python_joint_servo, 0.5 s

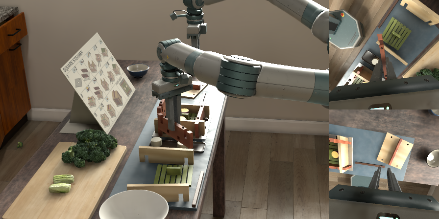R joints 116 42 -110 91 -71 88 45, 645 -286 164, 0 0 -100, 0 -100 0, 22. L joints 113 37 -110 94 108 -85 9, 638 228 136, -1 1 -100, 69 72 0, 12. Torso joints 625. Base. Camera 303 1793 976, 20 -88 -44, -98 -20 -5
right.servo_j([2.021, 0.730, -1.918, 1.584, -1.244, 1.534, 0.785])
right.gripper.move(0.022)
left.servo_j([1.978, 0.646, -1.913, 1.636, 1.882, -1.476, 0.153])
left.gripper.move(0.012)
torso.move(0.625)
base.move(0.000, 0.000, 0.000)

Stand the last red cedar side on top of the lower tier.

left.servo_j([1.956, 0.458, -1.832, 1.667, 1.906, -1.470, -0.032])
left.gripper.move(0.000)
base.move(0.000, 0.000, -0.001)
